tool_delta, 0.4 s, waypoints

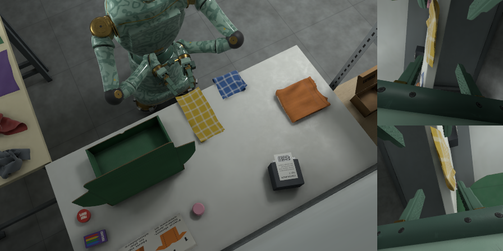R -137 1422 761, 61 13 -78, 6 -99 -11, 64. L -49 1428 806, 28 14 -95, -4 99 14, 64. Base. Camera 2210, -4 93 37, 100 5 0

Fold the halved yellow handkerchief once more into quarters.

R501512501485503498500 L501488500514502503500 B500500500
